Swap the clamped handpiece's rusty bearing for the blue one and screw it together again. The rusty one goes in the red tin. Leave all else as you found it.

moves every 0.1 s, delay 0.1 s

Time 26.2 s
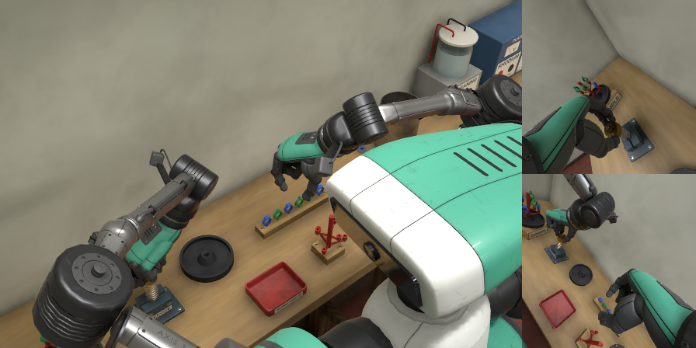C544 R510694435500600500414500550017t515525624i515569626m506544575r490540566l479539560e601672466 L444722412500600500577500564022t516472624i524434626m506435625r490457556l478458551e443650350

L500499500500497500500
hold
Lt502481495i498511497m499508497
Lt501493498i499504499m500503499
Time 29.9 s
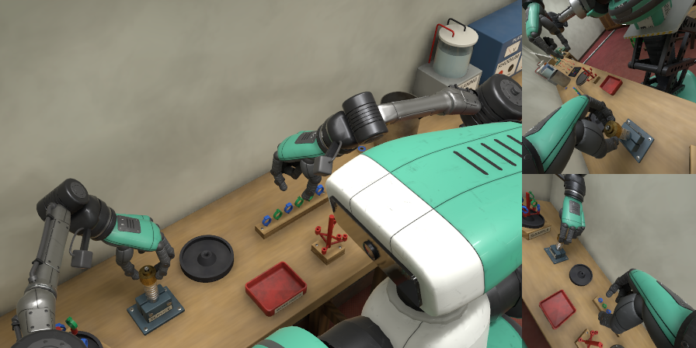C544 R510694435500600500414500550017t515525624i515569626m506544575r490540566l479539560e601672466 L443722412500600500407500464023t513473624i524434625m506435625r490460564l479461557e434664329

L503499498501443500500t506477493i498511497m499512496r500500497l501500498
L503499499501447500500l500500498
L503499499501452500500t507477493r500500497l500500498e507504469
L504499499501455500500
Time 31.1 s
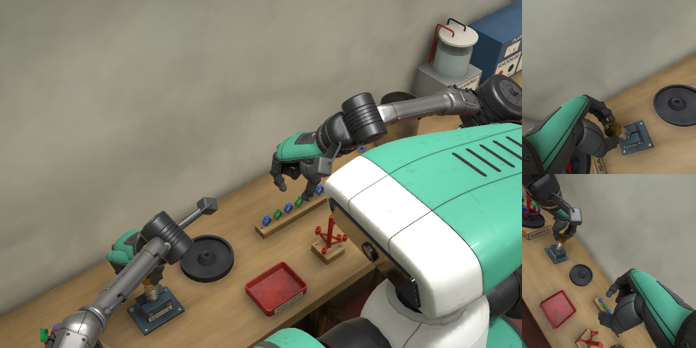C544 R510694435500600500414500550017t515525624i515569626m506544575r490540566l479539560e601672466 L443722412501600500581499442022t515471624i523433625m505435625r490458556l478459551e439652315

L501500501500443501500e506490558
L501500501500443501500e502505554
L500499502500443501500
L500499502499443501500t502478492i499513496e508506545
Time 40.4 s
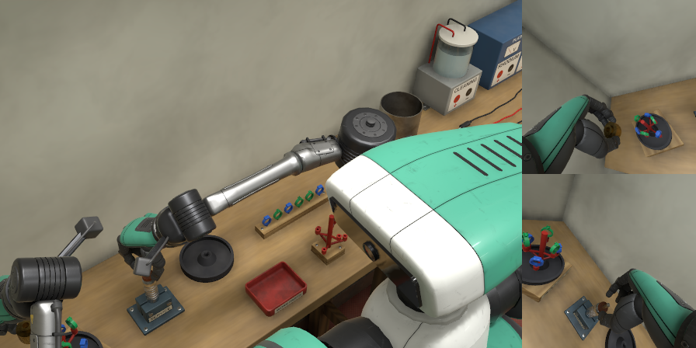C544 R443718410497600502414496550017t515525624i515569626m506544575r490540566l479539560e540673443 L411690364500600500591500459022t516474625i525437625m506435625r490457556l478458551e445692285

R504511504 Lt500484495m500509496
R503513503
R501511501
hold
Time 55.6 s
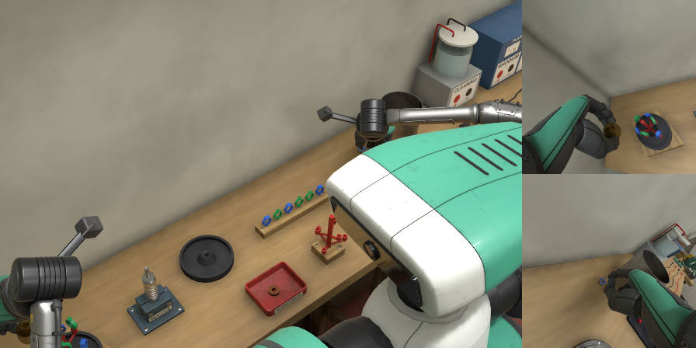C544 R555742510500600500530500595000t533578594i529610622m506541564r490538558l478537555e627674458 L411690364500600500591500459023t515474624i524437625m506435625r490457556l478458551e446691285

hold
R500509501
R500517502 Lt501483495
R500518502
R500513501
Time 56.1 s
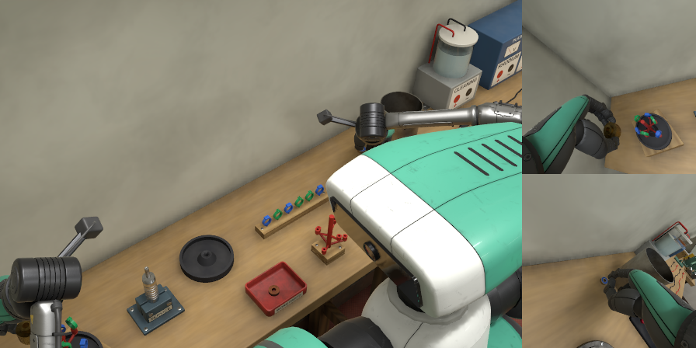C544 R555745510500600500530500595000t533578594i529610622m506541564r490538558l478537555e626675459 L411690364500600500591500459023t515474624i524437625m506435625r490457556l478458551e446691285

R500509501
R500506500
R496504495500498500500
R493502489500496500500
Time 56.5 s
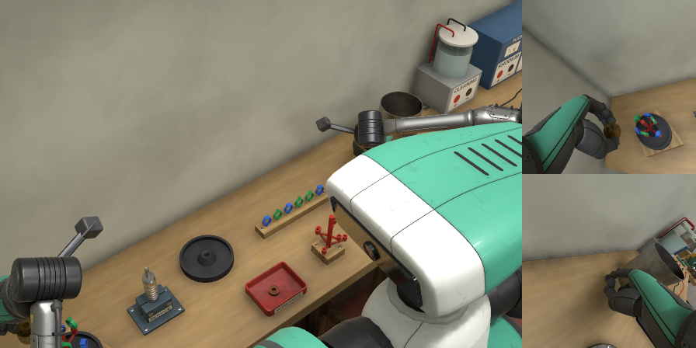C544 R555750511500600500530500595000t533578594i529610622m506541564r490538558l478537555e625676460 L411690364500600500591500459023t515474624i524437625m506435625r490457556l478458551e446691285

R491500486500495500500
R491500486500495500500
R491500487500495500500
R491500487500495500500
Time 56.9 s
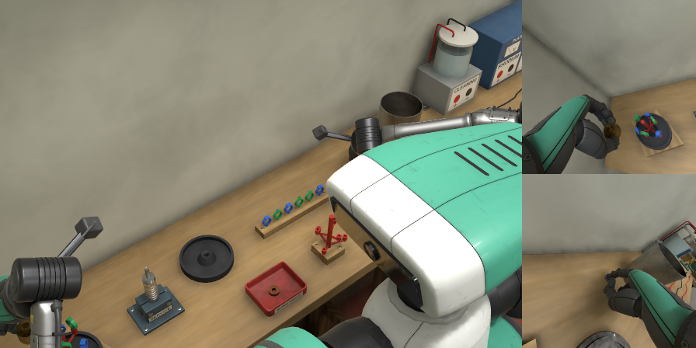C544 R551750506500600500524500597000t533578594i529611621m506541564r490538558l478537555e625676460 L411690364500600500591500459023t515474624i524437625m506435625r490457556l478458551e446691285

R491500487499494500500i500498500
R492499488499495500500
R495496492
R498491497500499500500
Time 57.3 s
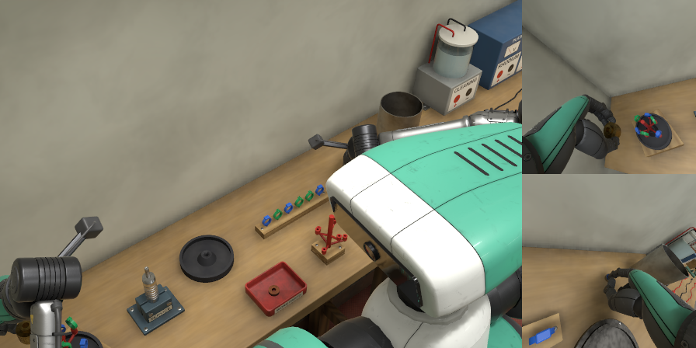C544 R548750500500600500516500599000t533578594i529610621m506541564r490538558l478537555e624676460 L411690364500600500591500459023t515474624i524437625m506435625r490457556l478458551e446691285

R500484500i500501500
R500480500
R500478500
R500481500e503493498
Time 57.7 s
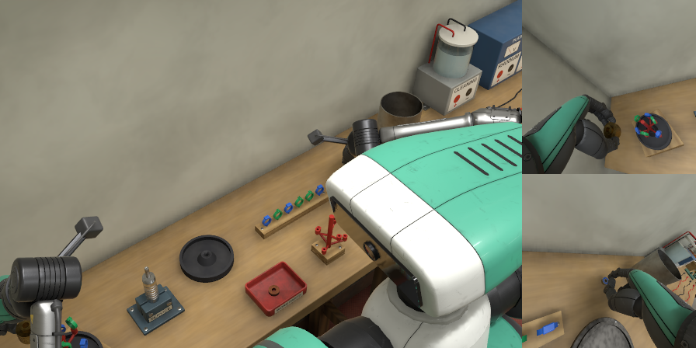C544 R547744500500600500515500599000t533578594i529610621m506541564r490538558l478537555e625675459 L411690364500600500591500459023t515474624i524437625m506435625r490457556l478458551e446691285

R500488501e502494499
hold
hold
R500499500
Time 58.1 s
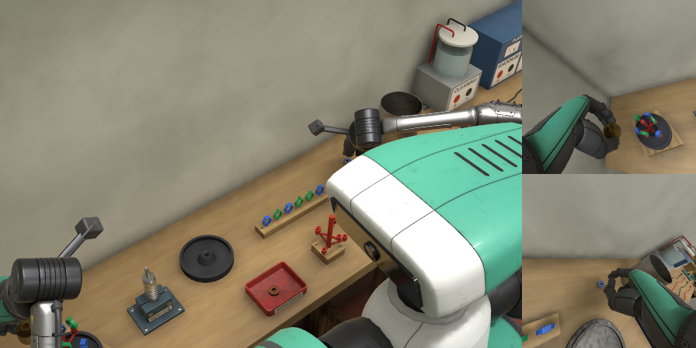C544 R547739500500600500515500599000t533578594i529610621m506541564r490538558l478537555e626673459 L411691364500600500591500459023t515474624i524437625m506435625r490457556l478458551e446691285

hold
hold
Rt500498502i499500500
Rt499484515i496499501m500500501r500500501
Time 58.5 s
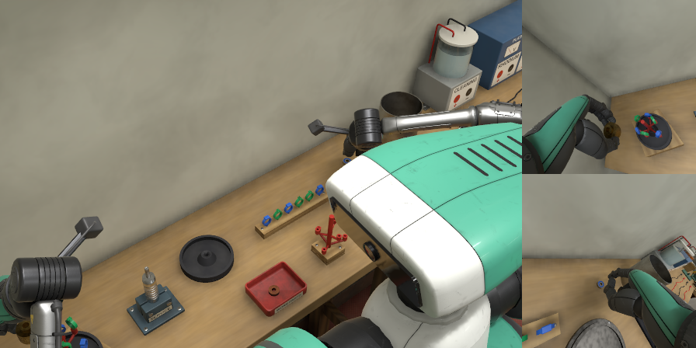C544 R547739500500600500515500599000t533578595i529610621m506541564r490538558l478537555e626673459 L411690364500600500591500459023t515474624i524437625m506435625r490457556l478458551e446691285

Rt493453531i492497503m500501505r500500502l500501501
Rt488431528i489496502m501500506r500501505l501501501
Rt486430513i491496502m501502508l501501504
Rt489457500
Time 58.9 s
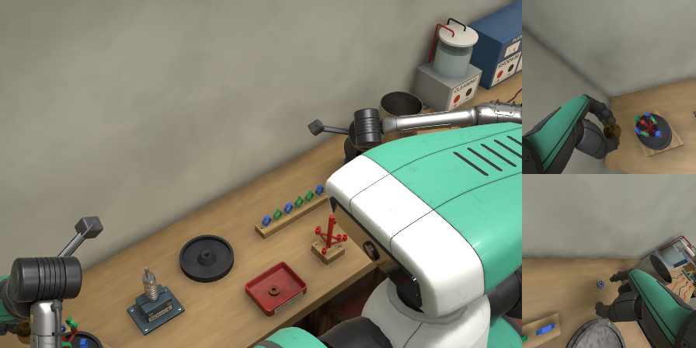C544 R547739500500600500515500599036t525523627i519607623m506541569r490538562l479538556e626673459 L411690364500600500591500459023t515474624i524437625m506435625r490457556l478458551e446691285

Rt493477495m500503504
Rt496490497i499500500r500501501l500501501
Rr500501501l500501501
Rr500501501
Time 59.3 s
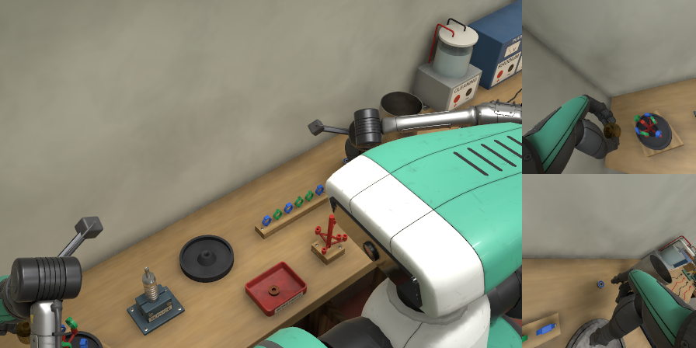C544 R547739500500600500515500599071t515489623i515606624m506544575r490539564l479539559e626673459 L411690364500600500591500459023t515474624i524437625m506435625r490457556l478458551e446691285

R500499505500499500500t500510501i500496501r500501502
R500498518500497500500t500515501i500490502
R499498530500495500500t500514498i500489501
R499502537500493500500t500511492i500487497
R499510533500494500500t501512484i500488491
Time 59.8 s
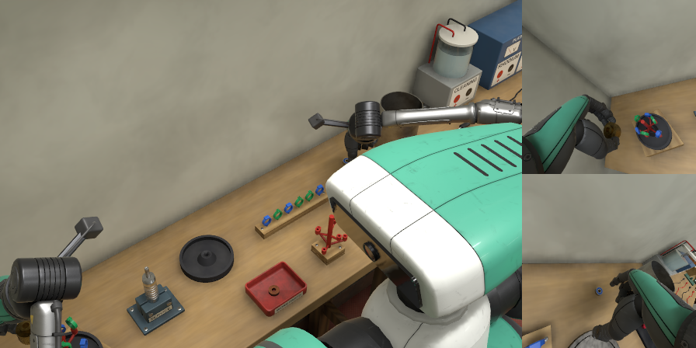C544 R547738507500600500511500599053t515502624i515596625m506544575r491540566l479539560e625673459 L411690364500600500591500459023t515474624i524437625m506435625r490457556l478458551e446691285

R500519519t501510485i500487484
R500521506t501510490i501489486
R500513500t500505497i501490492
Rt500504499i501497497
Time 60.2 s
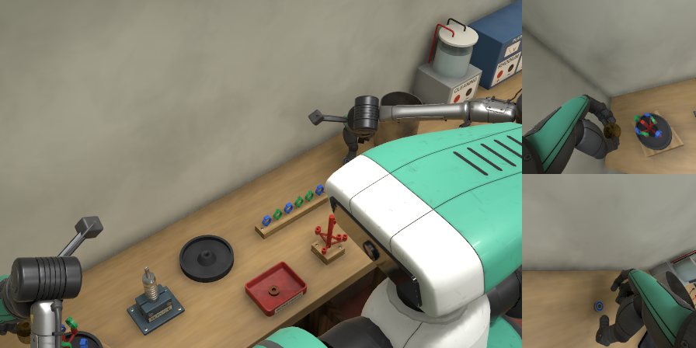C544 R547745516501600500506500600030t516516607i516578610m506544575r490540566l479539560e623674460 L411690364500600500591500459023t515474624i524437625m506435625r490457556l478458551e446691285

R500499499500499500500t500504500i500497500
Rt500501499i500498499
Rt500499500i500499500
Rt500499500i500499500
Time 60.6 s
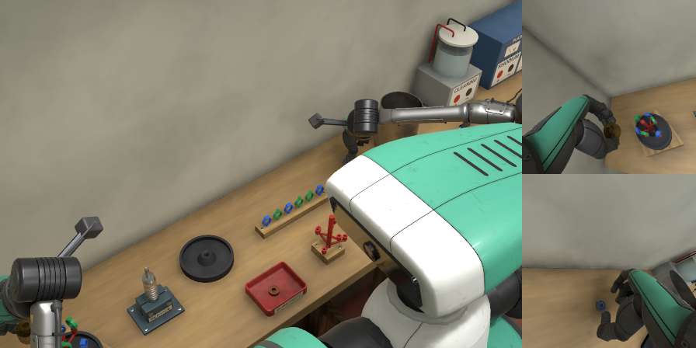C544 R547746515501600500505500600022t516521606i517572607m506544575r490540566l479539560e623675461 L411690364500600500591500459023t515474624i524437625m506435625r490457556l478458551e446691285

Rt500502499i500497499m500500499r500500499l500500499
Rt500503500i500498500r499500500l501500500
R501504500t500502500i500498500
R501513500t500500501i500500501
R502519500t500501500i500501500m500500501
R501519501i500501500e496502502
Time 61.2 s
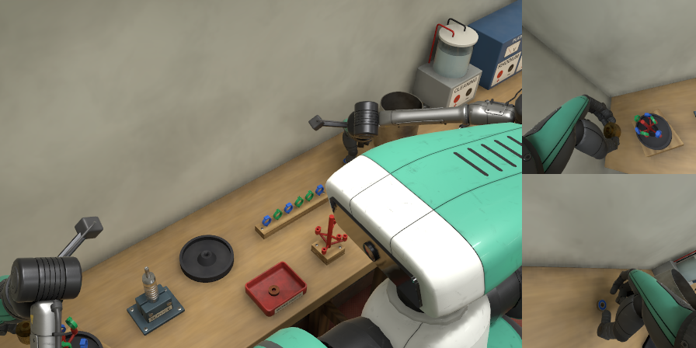C544 R547748515501600500505500600020t516522606i517570607m506544574r490540566l479539560e622675461 L411690364500600500591500459023t515474624i524437625m506435625r490457556l478458551e446691285

R501515501e495500502
R500511500
R500507499
hold
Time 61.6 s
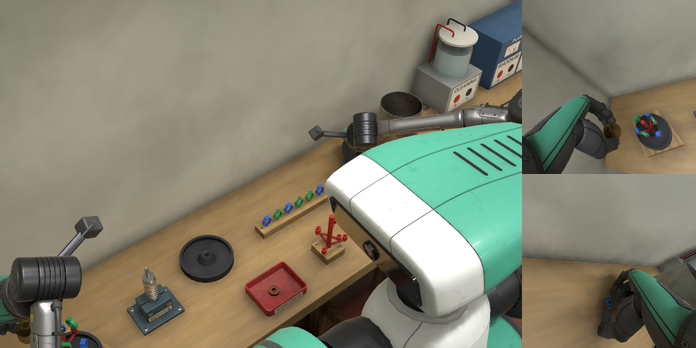C544 R547755516501600500505500600019t516523606i517571607m506544575r490540566l479539560e621676461 L411690364500600500591500459023t515474624i524437625m506435625r490457556l478458551e446691285

R501504499500500500500t501499501i500500501
Rt501504501i500496501
hold
Ri500496501
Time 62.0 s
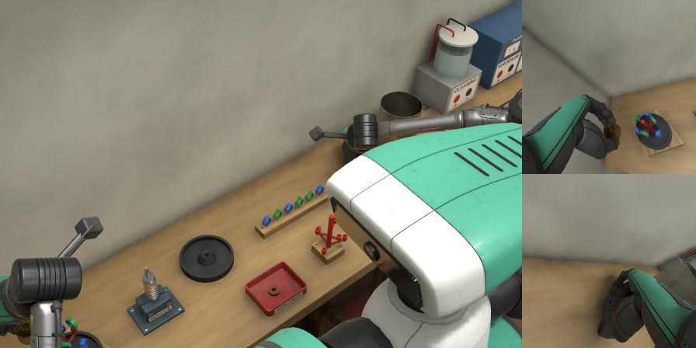C544 R547755516500600501505499600018t516524606i517570607m506544575r490540566l479539560e621676461 L411690364500600500591500459023t515474624i524437625m506435625r490457556l478458551e446691285

R501505500i501496500
Rt501502500i501496500
Rt501502500i501496500
Rt501503501i500496501
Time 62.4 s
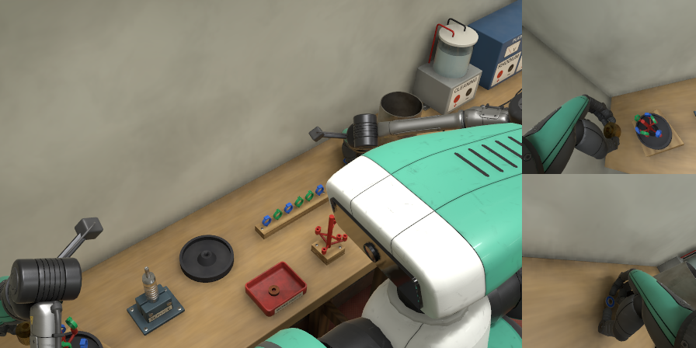C544 R547755516500600500505500600013t517527606i518565607m506544575r490540566l479539560e621676461 L411690364500600500591500459023t515474624i524437625m506435625r490457556l478458551e446691285

Rt501503501i500496501
Rt501501501i500499501
Rt500501499i500499499m500500499r500500499l500500499
Rt500503499i500498499m500500497r500500497l500500497
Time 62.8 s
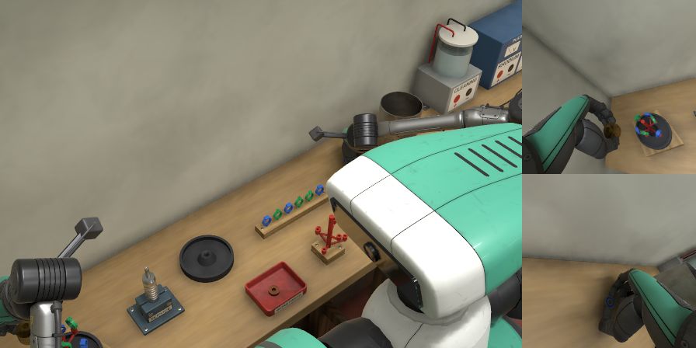C544 R547755516500600501505499600010t517529606i518563607m506544574r490540566l479539559e621676461 L411690364500600500591500459023t515474624i524437625m506435625r490457556l478458551e446691285

hold
R501503500i500497500m500500497r500500497l501500497
R501499500m500500497r500500497
R501493500m500500497l501501498
R501486500m500500497r500500497l500500498
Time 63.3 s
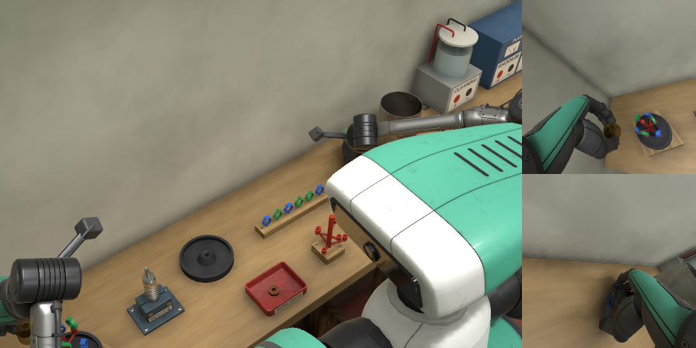C544 R547755516500600500505500600008t517530606i518563607m506544570r490540562l479539556e621676461 L411690364500600500591500459023t515474624i524437625m506435625r490457556l478458551e446691285

R500480500t500500499m500500497r500501498l500501498
R500477499
R500480499l500501500
R500489500m500500501r500501501l500500501
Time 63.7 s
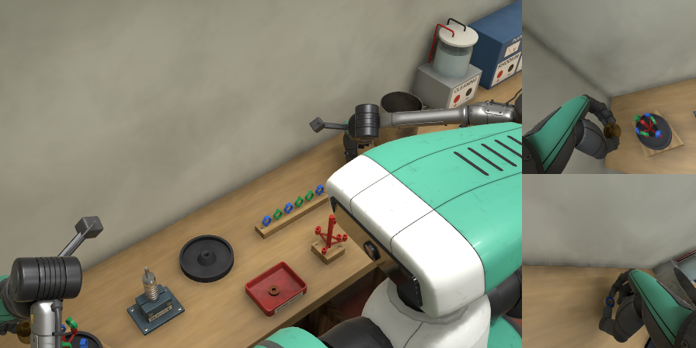C544 R547747516500600500505500600009t517530606i518563608m507544567r490541559l479540554e623675460 L411690364500600500591500459023t515474624i524437625m506435625r490457556l478458551e446691285

hold
hold
hold
R497486496500497500500
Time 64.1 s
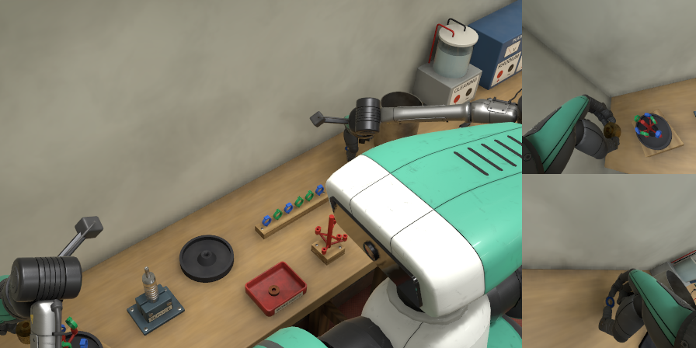C544 R547745516500600500505500600009t517530606i518563608m507544568r490541560l478540554e623674460 L411690364500600500591500459023t515474624i524437625m506435625r490457556l478458551e446691285

R494472491500494500500
R491459486500492500500
R488454481500490500500
R482456475500489500500e503487496
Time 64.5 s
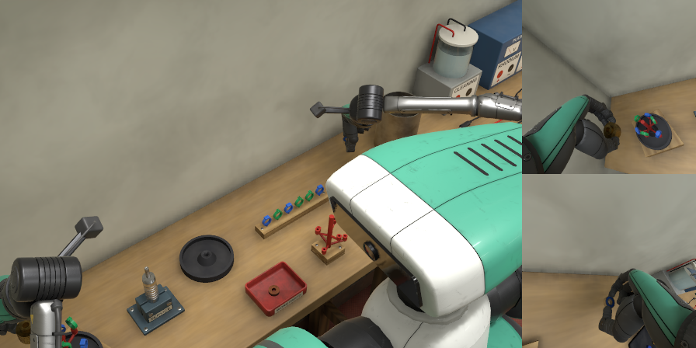C544 R544732511500600500496500600009t517529606i518563608m507544568r490541560l478540555e626672459 L411690364500600500591500459023t515474624i524437625m506435625r490457556l478458551e446691285

R476463469500488500500e496485499
R469474464500488500500t500501500
R465483461500489500500i501497498r500500499
R464489459500489500500
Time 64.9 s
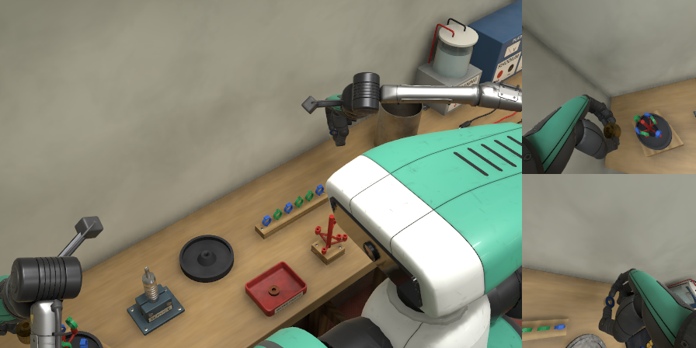C544 R533718498500600501479499598009t517529606i518563608m507544568r490541560l478540555e625667458 L411690364500600500591500459023t515474624i524437625m506435625r490457556l478458551e446691285

R464490458500489500500i500498499
R464491458500489500500i500498499e473485505
R464491458500490501500r500500501e471482503
R463490458500490501500
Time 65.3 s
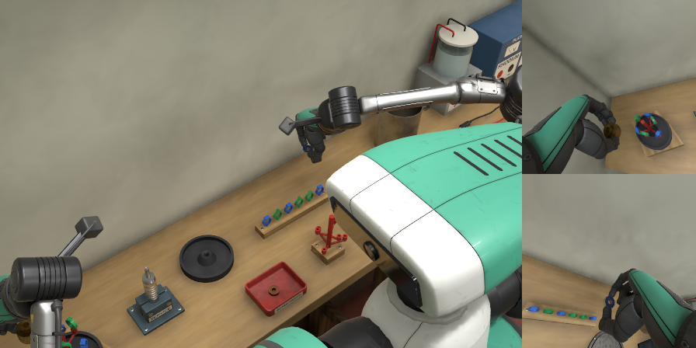C544 R518714480500600502464498593009t517530606i518563607m507544568r490541560l478540554e614661461 L411690364500600500591500459023t515474624i524437625m506435625r490457556l478458551e446691285

R464491458499489500500
R464491458499489500500t500502499i501496499r500500499
R464491458500489501500t500503499m500500499r500501499l501500499
R463491458500489501500t499501499 Lt502483495i500505498m499509496
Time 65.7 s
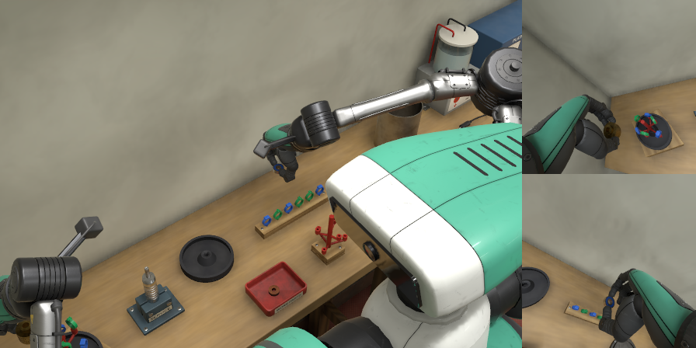C544 R502710462500600501450499586009t517530606i518563608m507544568r490541560l478540555e600655462 L411690364500600500591500459023t515474624i524437625m506435625r490457556l478458551e446691285

R463492459500489500500
R462495460500489500500m500500501l500500501e459490491
R460498462500489501500r500500501e459492489
R458501463500489501500
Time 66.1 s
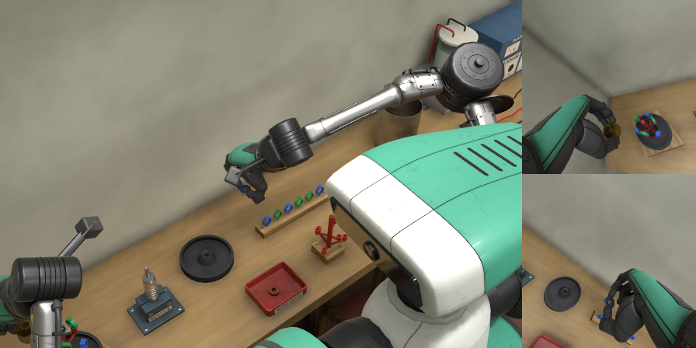C544 R486708445500600502436498577009t517530606i518562608m507544567r490542560l479540554e583651459 L411690364500600500591500459022t516473624i525436625m505435625r490457556l478458551e446691285

R457504464500489501500
R457506465500489501500t500502499
R457506466500490501500m500500499r500500499l500500499
R456506467500490501500t500503499i500496498
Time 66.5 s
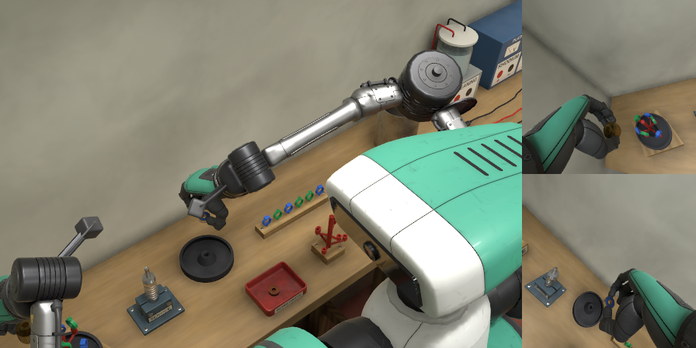C544 R467710429499600502425498566008t517530606i518562608m506544568r490542560l478540555e564651453 L411690364500600500591500459022t516473624i525436625m505435625r490457556l478458551e446691285

R457507467500489501500m500500498r499500498l500500498 Lt500484496
R459507468500489501500i501495498m500500498
R463507472501491501500r500501498l500501499e468520481
R475512482501494501500m500500499e477526489
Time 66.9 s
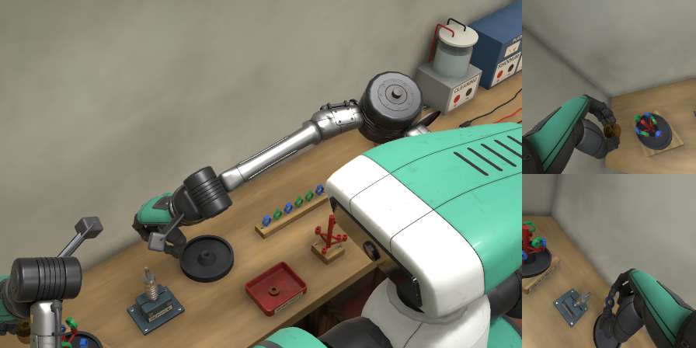C544 R449712415499600502416498554008t517530607i518562608m507544566r490542558l478540553e547655444 L411690364500600500591500459022t516473624i525437625m505435625r490457556l478458551e446691285

R488517492e488527499
R496512499t500502499i500496498
Rt500501499i500497498m500500501r500499501
Rm500500502r500499502l501499501
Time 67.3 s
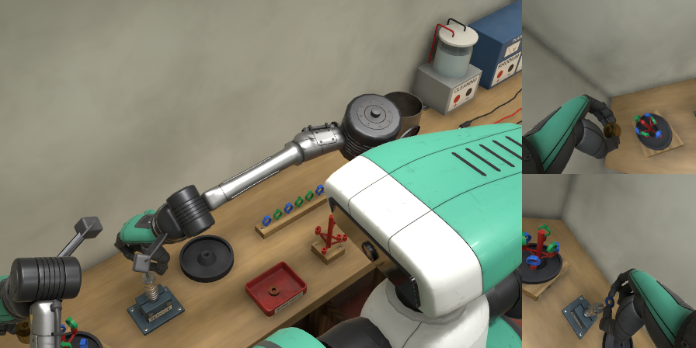C544 R444718412498600502414497550008t517530607i518562608m507544565r490543558l478541553e540664441 L411690364500600500591500459022t516473624i525437625m505435625r490457556l478458551e445691285

Rl501499502
Lt499484496
hold
hold
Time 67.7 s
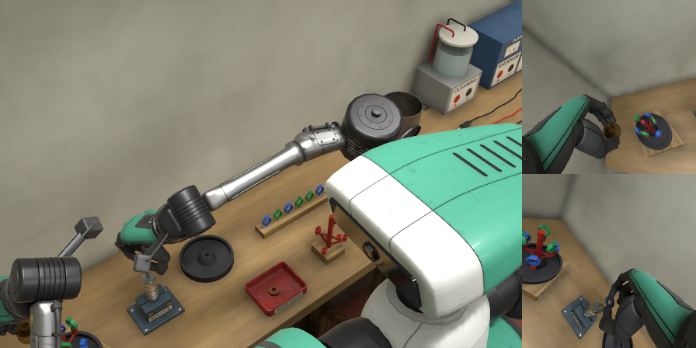C544 R444718412498600503414497550008t517530607i518563608m507544567r490542560l479540554e541664442 L411690364500600500591500459022t515473624i525437625m505435625r490457556l478458551e446691285

hold
hold
hold
R500504500499500497500
R501507501498500495500e496510499
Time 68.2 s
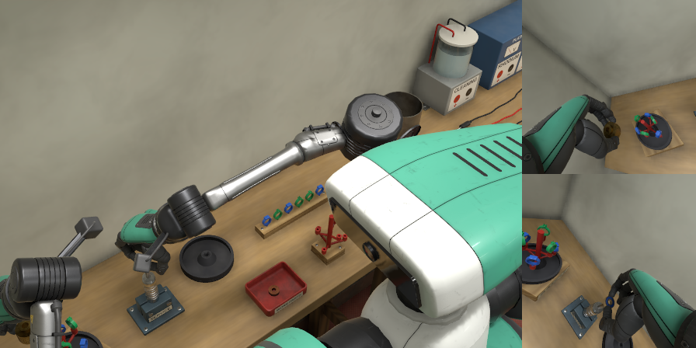C544 R444718412498600502414497550008t517530607i518563608m507544567r490542560l479540554e541664442 L411690364500600500591500459022t515473624i525437625m505435625r490457556l478458551e446691285

R501507501499500496500e497515501
R500505500e498512501
R500505500
R500504500
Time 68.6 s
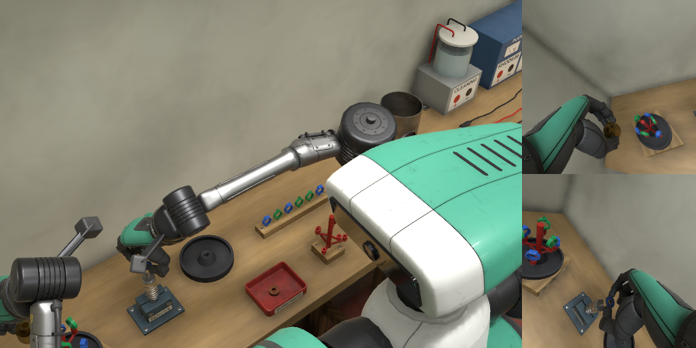C544 R444721412503600501414502550008t517530606i518563607m507544567r490542560l479540554e539669442 L411690364500600500591500459022t515473624i525437625m505435625r490457556l478458551e446691285

R500502500
R500500500i501497500m500500501r500500501
Ri500499500r500500501
Rt500499500i500501500m500500499r500500499
Rt500498500m500500499r500500499
R500500500t500497500i500502500
Rt500497500i500503500
Rt499495500i499506500m500500501r500500501l500500501
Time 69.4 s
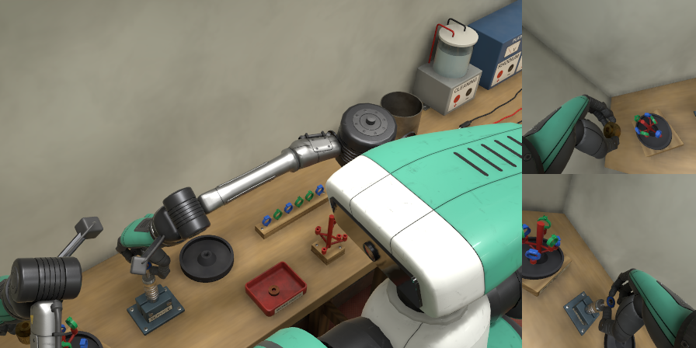C544 R444721412503600501414502550011t517528606i518564607m507544567r490542560l479540554e539669442 L411690364500600500591500459022t515473624i525437625m505435625r490457556l478458551e446691285

Rm500499504r500500502l500500502
Rt500498500m500500505l500500503
Rm500500505r500500502l500500502
R501497500r499500502l500500502
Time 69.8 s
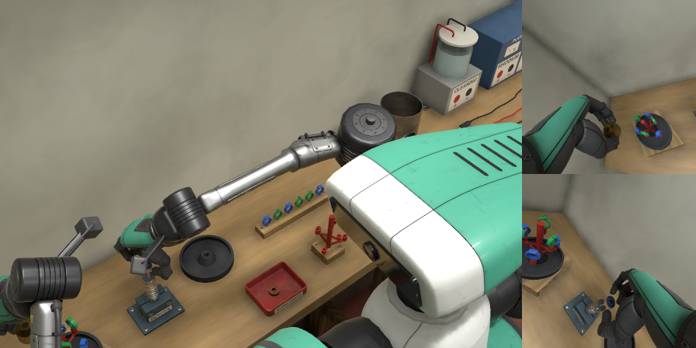C544 R444721412503600501414502550018t516523606i517570607m507543570r490542561l478540556e539669442 L411690364500600500591500459022t515473624i525437625m505435625r490457556l478458551e446691285

R501486500500500501500m500500502
R501475500499500502500r500500502
R501471500m500500501l500499501
R501473500500500501500
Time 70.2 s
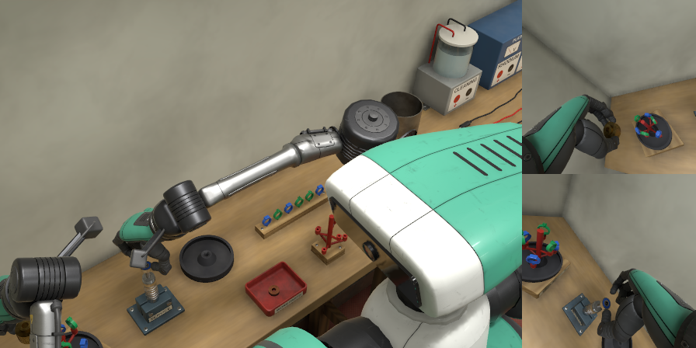C544 R444716412501600501414501550018t517524606i517570607m507544573r490542564l478540558e540667442 L411690364500600500591500459022t515473624i525437625m505435625r490457556l478458551e446691285

R500484500500500501500r500499501l501499501
R500494501
Rr500499501
hold
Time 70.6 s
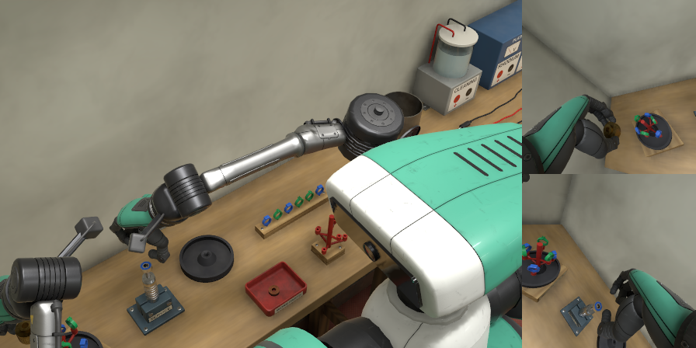C544 R444708412500600500414500550018t517524606i517570607m507544574r490541565l479539560e541664442 L411690364500600500591500459022t515473624i525437625m505435625r490457556l478458551e446691285

hold
Ri500501500
Rt513506503i499509505m499500505r500500502
Rt536524501i500531509m498510532r499500519l500499504
Rt547543490i502557499m497553551r496523546l496507529
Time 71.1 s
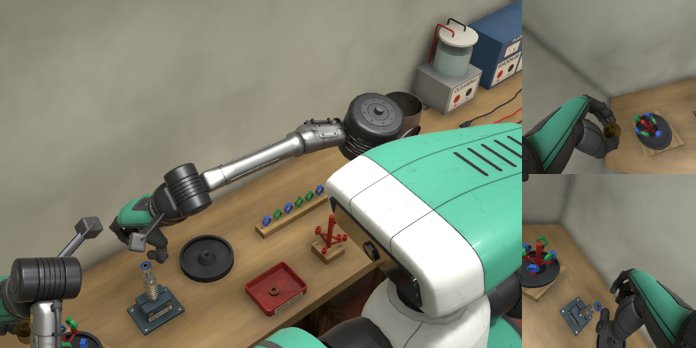C544 R444708412500600500414500550018t525527608i516576611m506543578r490540567l479539560e541664442 L411690364500600500591500459022t515473624i525437625m505435625r490457556l478458551e446691285

Rt536556475i506556488m498597528r492574547l488542544
Rt507557466i508538481m500596493r493600512l478575524
Rt491540473i508513490m501557476r496578484l484573496
Ri505507493r500534479l496540485
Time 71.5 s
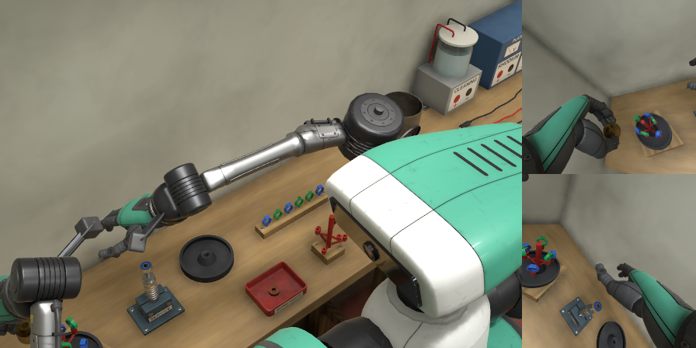C544 R444708412500600500414500550035t568591581i523639601m504643612r482625614l461595603e541664442 L411690364500600500591500459022t515473624i525437625m505435625r490457556l478458551e446691285

Rt492507496m500505495r500509491l501511491
R500501500501500501500t495502501r500503496l501506494
R497506501504500507500r500502498
R494512502507500513500t498500502m500501499
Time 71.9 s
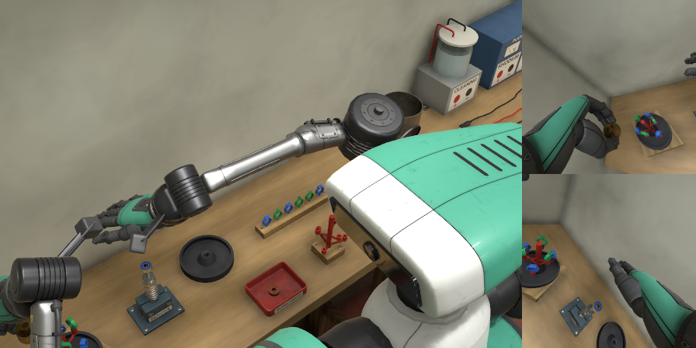C544 R444709412498600502414498550030t557604574i526644597m504654602r482644598l460621587e541664442 L411690364500600500591500459022t515473624i525437625m505435625r490457556l478458551e446691285

R493515502509500515500t499500500m500501498e503512507
R492516502509500516500e501521507
R492517502509500516500e500525506
R492517502509500516500m500501498e500528505
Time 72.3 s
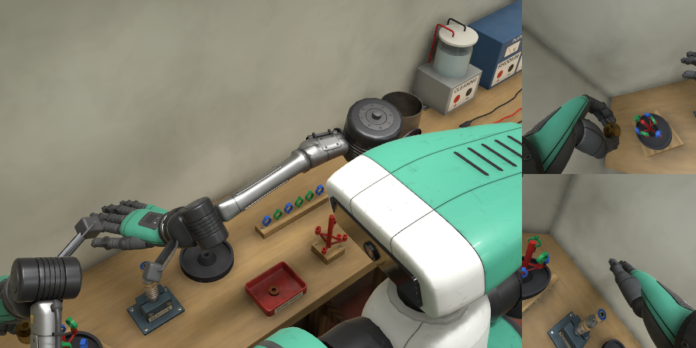C544 R440715413476596514417473548029t555604574i526644596m504652604r482645597l460623585e542669445 L411690364500600500591500459022t515473624i525437625m505435625r490457556l478458551e446691285

R492517502509500516500e499531503 Lt500483495i498506499m501510496
R492517502509500516500e499529501
R493518501509500515500e495510496
R494518499508500514500e489477487
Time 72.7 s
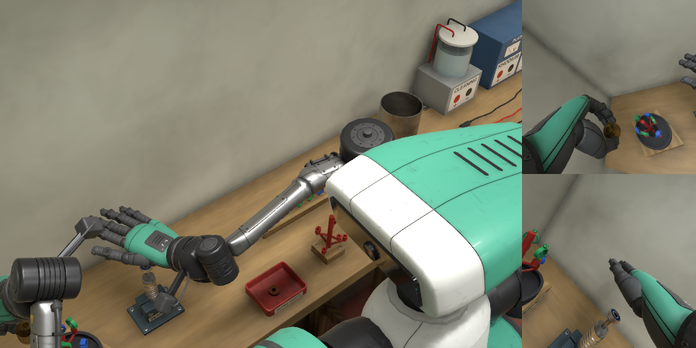C544 R436723415455586526426448543028t555604574i526644596m504651605r482645597l460623585e542681446 L411690364500600500591500459023t515473624i524437626m506435625r490457556l478458551e446691285

R496519500505500509500e488469484
R497520502502500503500e490482486
R499518501e493496491
R500513501e496497494
